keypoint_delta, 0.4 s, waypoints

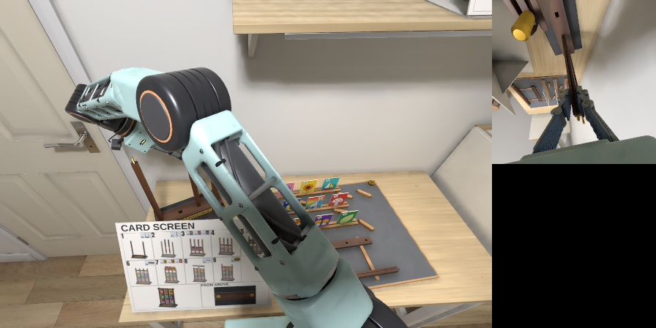R -191 508 531, 56 79 26, -42 0 91, 14. Base. Camera 830, 0 72 69, 100 0 0

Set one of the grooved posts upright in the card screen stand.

R499512500493499514505499489 B500500500
